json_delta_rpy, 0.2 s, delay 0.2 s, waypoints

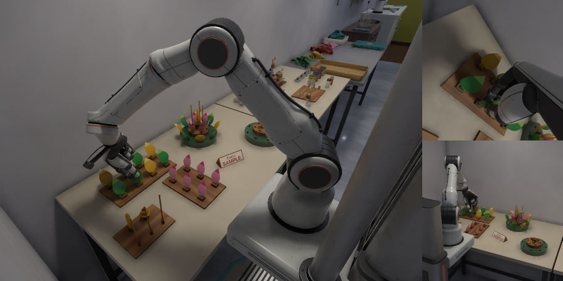R 628 187 69, -30 -38 -87, 94 3 -34, 0, tips 21 56 176, 34 75 178, 9 76 178, -14 58 81, -31 59 74. Base. Camera -41 508 698, 53 -62 -57, -76 -65 -1

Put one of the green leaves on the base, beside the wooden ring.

{"arm": {"position": {"x": -4.8, "y": -0.5, "z": -1.0}, "rotation": {"roll": 0.0, "pitch": 0.4, "yaw": -0.2}, "grip": 0.01, "thumb": {"thumb_x": 1.2, "thumb_y": 10.2, "thumb_z": -3.0}, "index": {"index_x": -1.5, "index_y": -6.2, "index_z": -2.2}, "middle": {"middle_x": -0.8, "middle_y": -5.0, "middle_z": -2.8}, "ring": {"ring_x": -1.0, "ring_y": 2.0, "ring_z": -1.0}, "little": {"little_x": 0.0, "little_y": 1.0, "little_z": -2.0}}, "base": {"forward": -0.4, "left": 0.4, "turn_left": 0.0}}
